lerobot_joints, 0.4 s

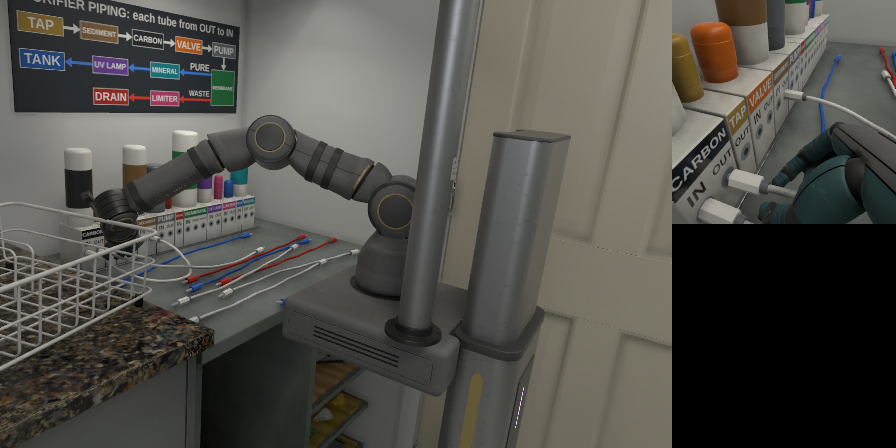R joints -20 63 24 64 102 -68 -1, 627 195 45, 67 10 -73, -1 -99 -14, 7, tips 11 26 104, 13 53 105, 5 38 56. Torso joints 580. Base. Camera -323 880 447, 49 -84 -26, -85 -52 9
{"j1.pos": -19.8, "j2.pos": 63.2, "j3.pos": 23.6, "j4.pos": 64.3, "j5.pos": 102.1, "j6.pos": -68.5, "j7.pos": -1.1, "grip.pos": 8, "thumb_x.pos": 11.4, "thumb_y.pos": 26.3, "thumb_z.pos": 103.6, "index_x.pos": 12.9, "index_y.pos": 53.3, "index_z.pos": 105.1, "middle_x.pos": 5.5, "middle_y.pos": 37.7, "middle_z.pos": 56.3, "t1.pos": 579.8, "forward.pos": 0.0, "left.pos": 0.0, "turn_left.pos": 0.0}

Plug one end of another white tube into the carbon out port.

{"j1.pos": -20.0, "j2.pos": 63.4, "j3.pos": 23.7, "j4.pos": 63.9, "j5.pos": 102.2, "j6.pos": -68.6, "j7.pos": -1.3, "grip.pos": 5, "thumb_x.pos": 13.0, "thumb_y.pos": 28.8, "thumb_z.pos": 104.2, "index_x.pos": 12.9, "index_y.pos": 50.7, "index_z.pos": 105.1, "middle_x.pos": 5.5, "middle_y.pos": 36.7, "middle_z.pos": 61.8, "t1.pos": 579.4, "forward.pos": 0.1, "left.pos": 0.0, "turn_left.pos": 0.0}
